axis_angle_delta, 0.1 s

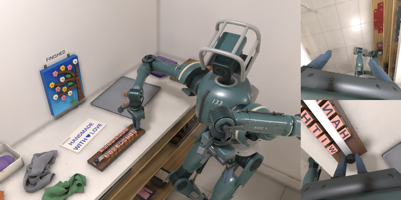R 344 -310 845, 0 0 -100, 8 -100 0, 25. L 369 348 1164, 0 0 -100, 0 -100 0, 110. Base. Camera 866 832 1927, -38 -71 -59, -88 48 -1

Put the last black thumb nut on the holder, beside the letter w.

right position: 0.0 -0.1 -0.3; rotation: 0.00 0.00 -1.00 27.9; gripper: 1.4
left position: 0.0 0.0 0.0
base: 0.0 0.0 0.0
